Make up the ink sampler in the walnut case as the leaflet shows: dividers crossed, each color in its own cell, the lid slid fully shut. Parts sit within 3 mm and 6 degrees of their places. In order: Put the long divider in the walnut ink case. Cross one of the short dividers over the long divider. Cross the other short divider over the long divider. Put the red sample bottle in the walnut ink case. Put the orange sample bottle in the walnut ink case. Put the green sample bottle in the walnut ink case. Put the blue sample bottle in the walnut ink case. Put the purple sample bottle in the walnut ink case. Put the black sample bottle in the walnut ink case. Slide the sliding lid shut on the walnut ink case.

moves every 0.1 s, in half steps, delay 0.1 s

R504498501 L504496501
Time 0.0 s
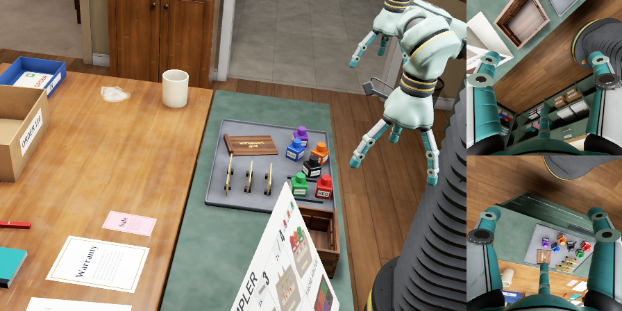C534 R614645592500600500474500403142t500418647i571541647m429541647e647596653 L590640467500600500526500597142t500582647i571459647m429459647e612595532

B503500500
B511502500
L500498502 B521504500
B531505500
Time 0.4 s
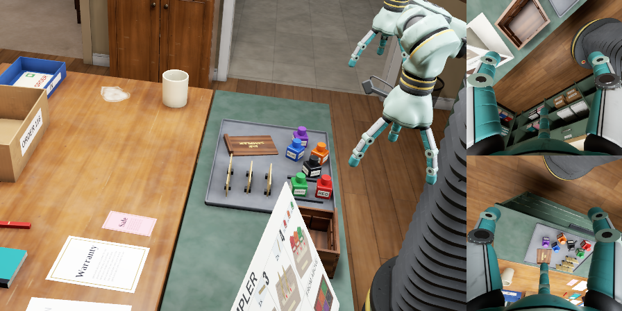C534 R613644592500600500474500403142t500418647i571541647m429541647e645596653 L589639467500600500526500597142t500582647i571459647m429459647e611595532

R492502500 B539506500
B544507500
B547508500
B547507500
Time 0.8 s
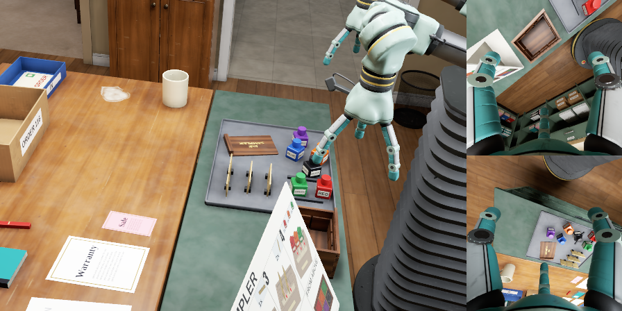C534 R594645594501600500474500403142t500418647i571541647m429541647e630596655 L570640469501600500526500597142t500582647i571459647m429459647e595595533

B544507500
B538506501
B530505500
B520503500
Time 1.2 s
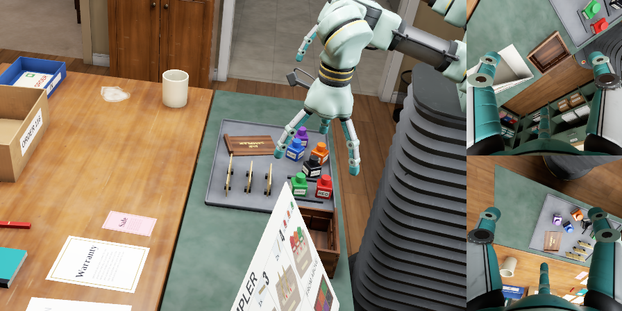C534 R577645596500600500474500403142t500418647i571541647m429541647e612595657 L552640471500600500526500597142t500582647i571459647m429459647e577595535

B510502500
hold
hold
hold
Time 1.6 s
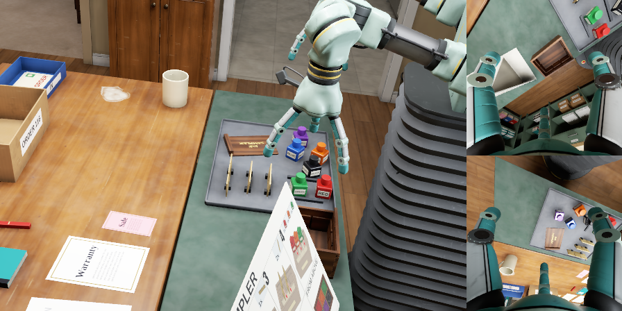C534 R573645596500600500474500403142t500418647i571541647m429541647e606595657 L549640471500600500526500597142t500582647i571459647m429459647e571595536

hold
hold
hold
hold
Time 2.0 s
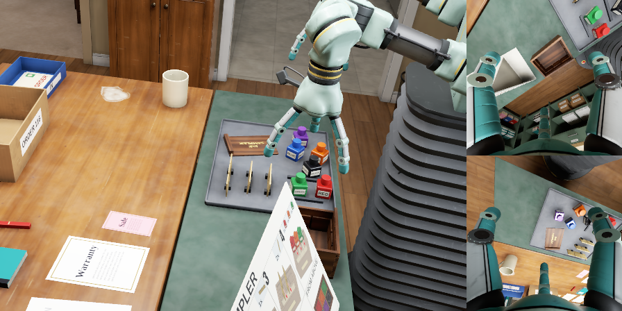C534 R573645596500600500474500403142t500418647i571541647m429541647e606596657 L549640471500600500526500597142t500582647i571459647m429459647e571595536

hold
hold
hold
hold
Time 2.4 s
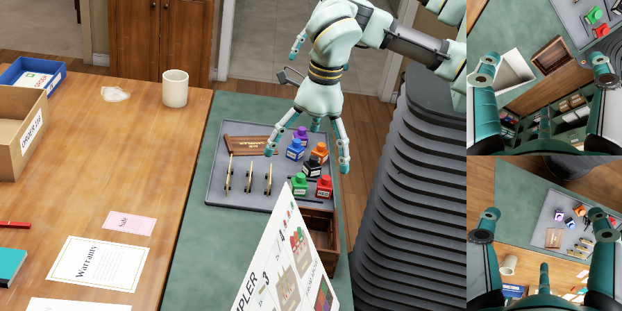C534 R573645596500600500474500403142t500418647i571541647m429541647e606595657 L549640471500600500526500597142t500582647i571459647m429459647e571595536

R515502517 L492508521500498500500
R532508535 L479518543
R554514559 L463534572500496500500
R570520579 L453542597500494500500
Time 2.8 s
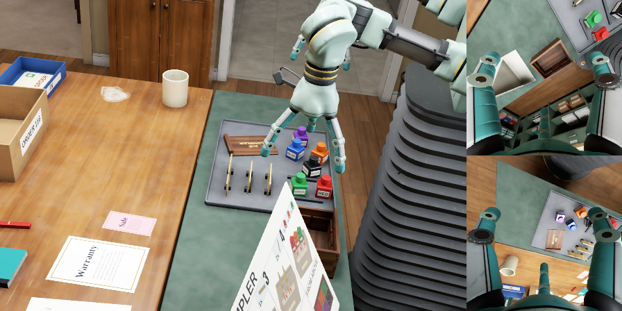C534 R576646598500600500474500403142t500418647i571541647m429541647e607596659 L547642474500600500525500597142t500582647i571459647m429459647e572596537

R582524593 L443552613500492500500
R588526601 L440556621500492500500
R591526599 L437560624500492502500
R587524595 L437560624500492502500
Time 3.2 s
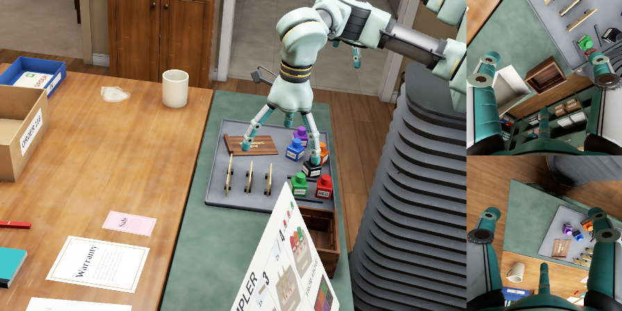C534 R587649613500600500474500403142t500418647i571541647m429541647e616599673 L538650491501600500521500598142t500582647i571459647m429459647e575600548

R576520582 L437562622500490502500
R560516567 L436564620500490500500
R541510543 L436568618502490500500
L439576614502492500500
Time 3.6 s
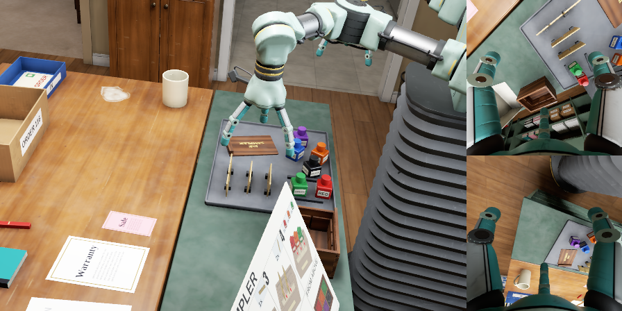C534 R598653626500600500474499403142t500418647i571541647m429541647e629603687 L528660510501600499516501599142t500582647i571459647m429459647e579605557

L445586605502492502500
L451594592502492502500
L464592568
L477582544502494502500
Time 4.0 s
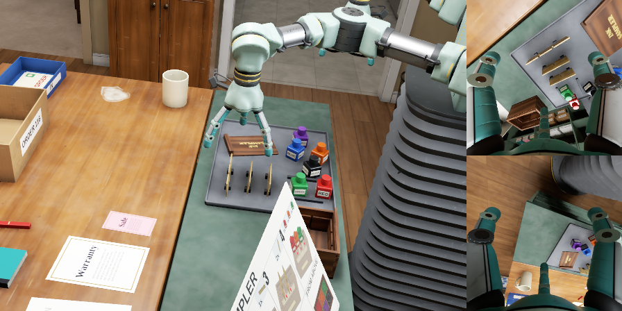C534 R600654628500600500474500403142t500418647i571541647m429541647e632604689 L519673526501600500511500599142t500582647i571459647m429459647e580612560

L489556522
hold
L502510502
L502502498500500500500
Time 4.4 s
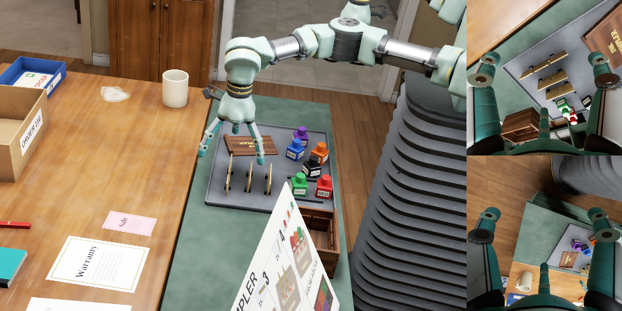C534 R600654628500600500474500403142t500418647i571541647m429541647e632604689 L516682530500600500509500600142t500582647i571459647m429459647e580618561

L502500498
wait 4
R503496496 L503496496
L505494495
hold
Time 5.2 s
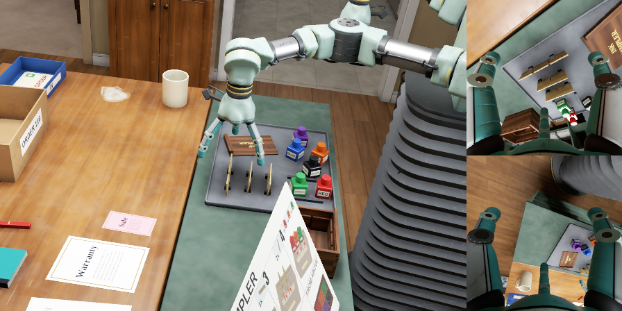C534 R600654627500600500474500403142t500418647i571541647m429541647e632604689 L516683530500600500509500600142t500582647i571459647m429459647e580619561

R503496496
hold
hold
Lt500513493i496502500m504502500
Lt500525484i483510505m517510505
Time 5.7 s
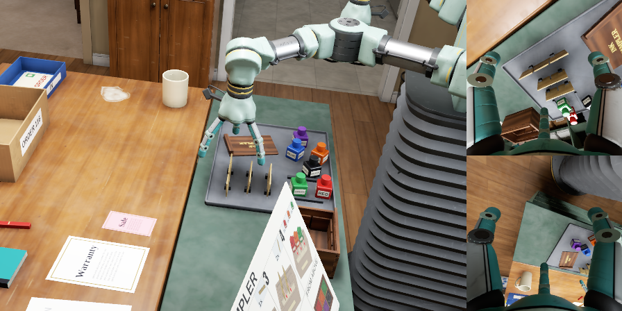C534 R600653627500600500474500403142t500418647i571541647m429541647e632603689 L517682530500600500509500600142t500582647i571459647m429459647e580618561

Lt500526482i479512506m521512506
Lt500516487i479512504m521512504
Li479512502m521512502
Li479512500m521512500
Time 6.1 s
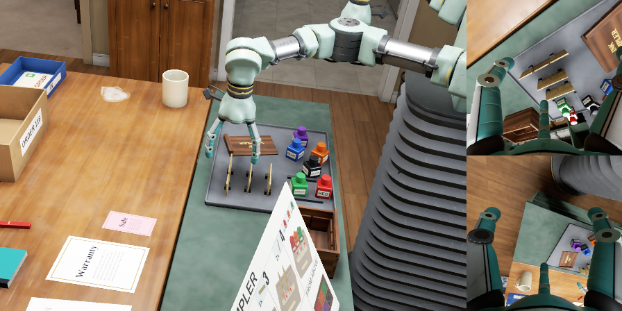C534 R600653627500600500474500403142t500418647i571541647m429541647e632603689 L517682530500600500509500600135t500610628i551471652m449471652e580618561

Lt500501499i479512498m521512498
Li481511496m519511496
Li486508496m514508496
Li491505496m509505496
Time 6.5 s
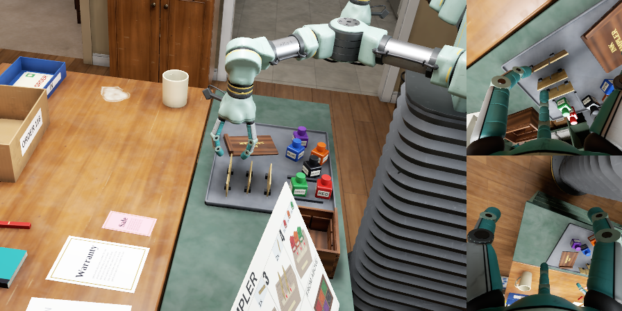C534 R600653627500600500474500403142t500418647i571541647m429541647e632603689 L517682530500600500509500600098t500611626i526485651m474485651e580618561

hold
hold
hold
L501518496
L501538496
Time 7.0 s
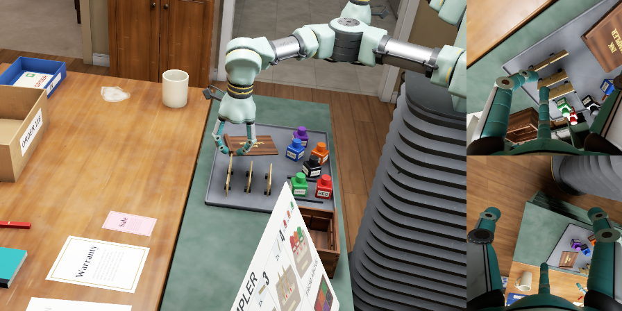C534 R600653627500600500474500403142t500418647i571541647m429541647e632603689 L517682530500600500509500600085t500612626i517490647m483490647e580618561

L501562496
L501572496
L503568496
L503554496
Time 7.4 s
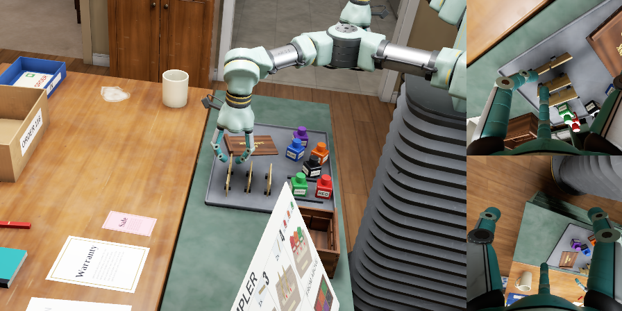C534 R600653627500600500474500403142t500418647i571541647m429541647e632603689 L517690530500600500509500600085t500612626i517490647m483490647e580623560

L502532498
hold
hold
hold
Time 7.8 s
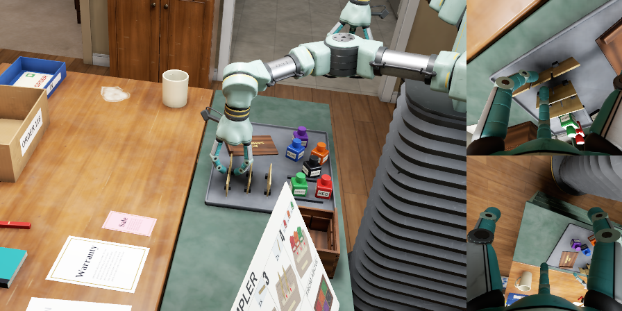C534 R600653627500600500474500403142t500418647i571541647m429541647e632603689 L517697530500600500509500600085t500612626i517490647m483490647e580628559

hold
Li488507496m512507496
Li487507495m513507495
Li488507495m512507495
Li488507494m512507494
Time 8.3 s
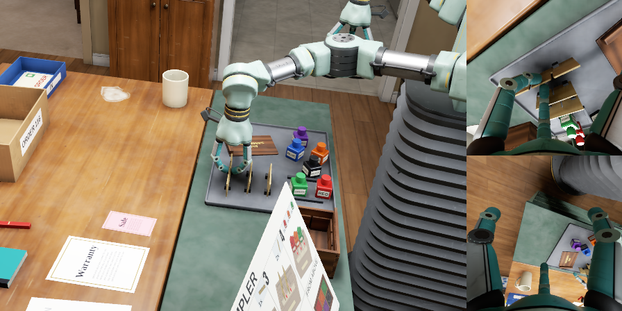C534 R600653627500600500474500403142t500418647i571541647m429541647e632603689 L517697530500600500509500600072t500612626i509495644m491495644e580628559

Li487506492m513506492
hold
Li488502494m512502494
Li488501494m512501494
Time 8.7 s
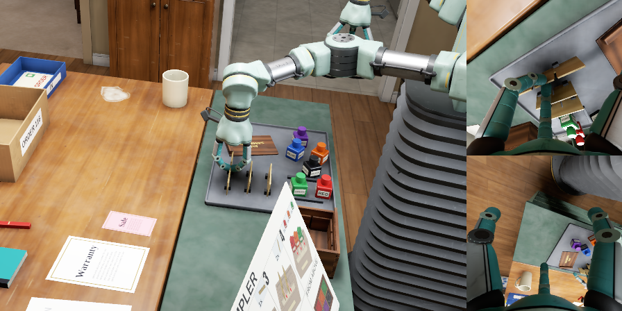C534 R600653627500600500474500403142t500418647i571541647m429541647e632603689 L517697530500600500509500600068t500612626i507500643m493500643e580628559

hold
hold
L502474498
L502446498
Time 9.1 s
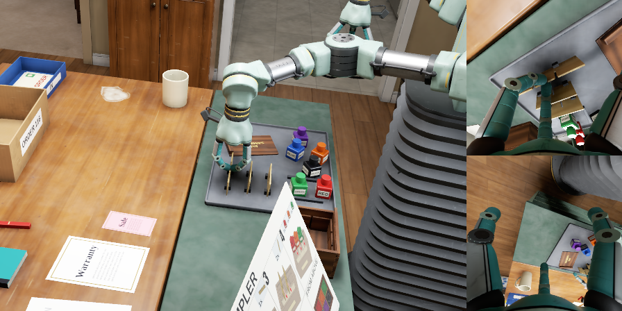C534 R600653627500600500474500403142t500418647i571541647m429541647e632603689 L517697530500600500509500600068t500612626i507500643m493500643e580628559

L503406496
L508382491
L525380468
L546396440500502500500
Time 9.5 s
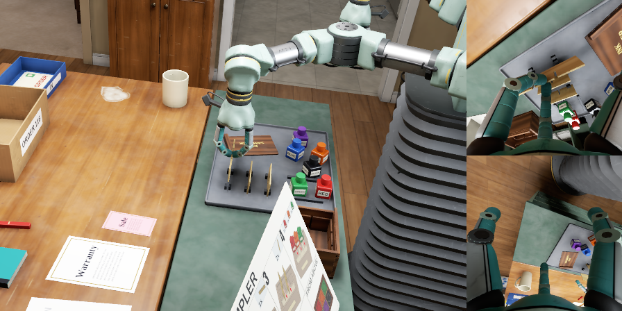C534 R600653627500600500474500403142t500418647i571541647m429541647e632603689 L517684529500600500509500600068t500612626i507500643m493500643e580621560

L569430410
L582460392
L591484381
L594494376500502498500
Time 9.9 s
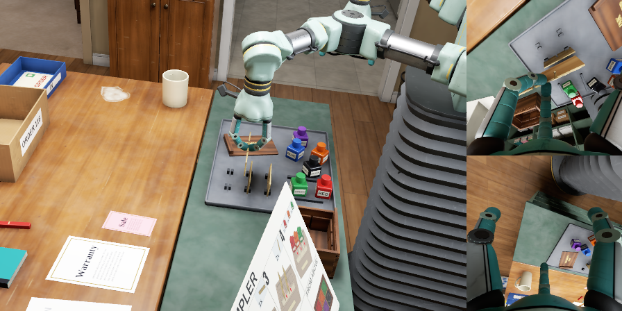C534 R600653627500600500474500403142t500418647i571541647m429541647e632603689 L527673516500600500510500599068t500612626i507500643m493500643e581614562

L596498374
L596498374
L598498375
L596498376500502500500
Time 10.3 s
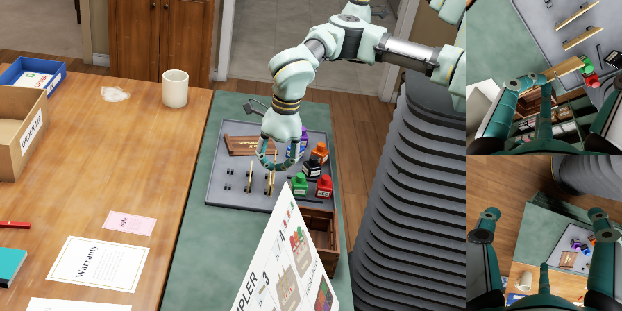C534 R600653627500600500474500403142t500418647i571541647m429541647e632603689 L541673497500600500511500599068t500612626i507500643m493500643e578615558

L595500378
L590502383
L576512401e471532429
L560522422
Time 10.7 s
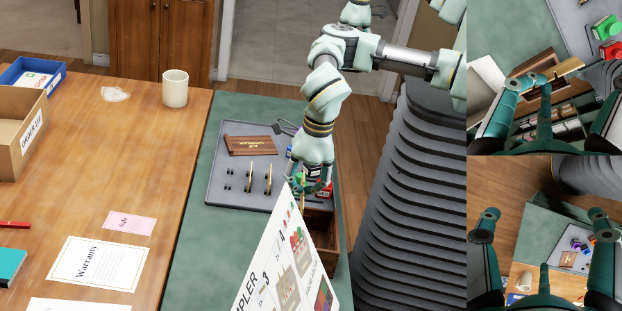C534 R600653627500600500474500403142t500418647i571541647m429541647e632603689 L555673479500600501512499599068t500612626i507500643m493500643e573618548

L540520451
hold
L510504492498500500500
hold
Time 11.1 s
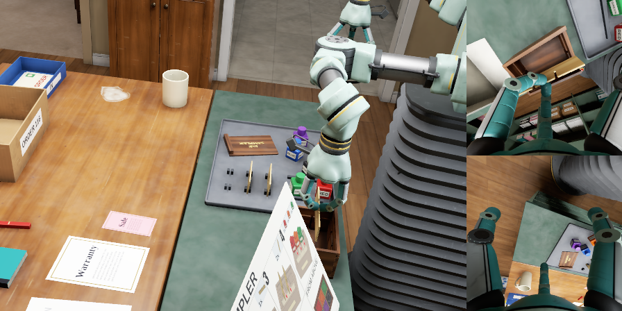C534 R600653627500600500474500403142t500418647i571541647m429541647e632604689 L561676471500600501512499599068t500612626i507500643m493500643e570622540

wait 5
L502498500
hold
hold
hold
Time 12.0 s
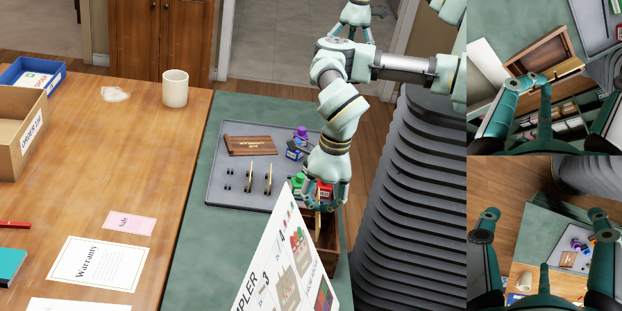C534 R600653627500600500474500403142t500418647i571541647m429541647e632604689 L561676471500600500512500599068t500612626i507500643m493500643e571623540

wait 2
L500506498
L498516498
L499520496
L501520496
L503516496
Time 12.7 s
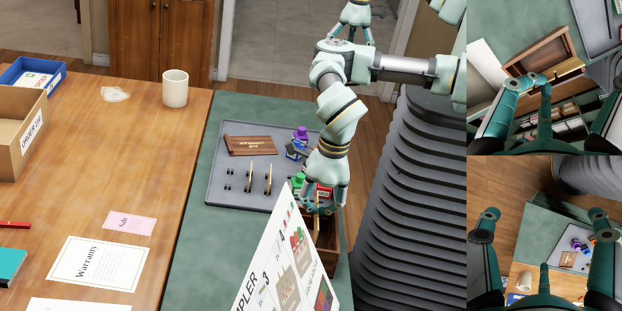C534 R600653627500600500474500403142t500418647i571541647m429541647e632604689 L561679471500600500512500599068t500612626i507500643m493500643e571624540

L503516496
L502516498
L502520498
L502526498
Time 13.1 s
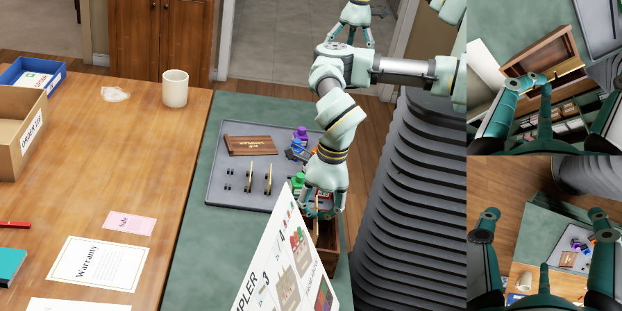C534 R600653627500600500474500403142t500418647i571541647m429541647e632604689 L561682471500600500512500599068t500612626i507500643m493500643e571626540

L502532498
L502540498
L502544500
L502546500
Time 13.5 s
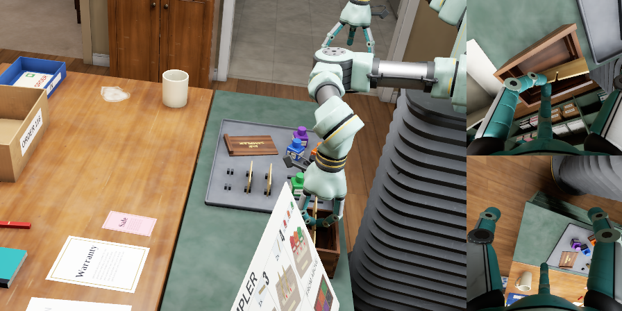C534 R600653627500600500474500403142t500418647i571541647m429541647e632604689 L561687471500600500512500599068t500612626i507500643m493500643e571629540

L502546500
L502540500
R502498498 L502536500
L502526500
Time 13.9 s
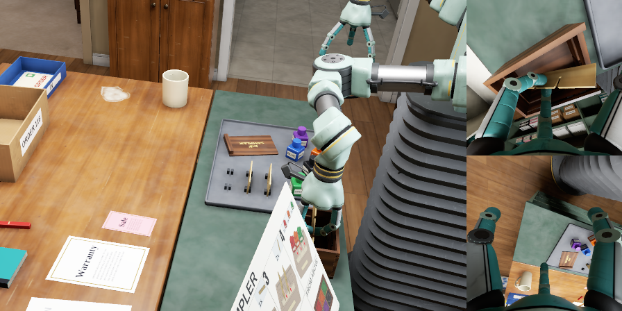C534 R600653627500600500474500403142t500418647i571541647m429541647e632604689 L561693471500600500512500599067t500612626i507500642m493500642e572633540

L502518498
hold
hold
hold
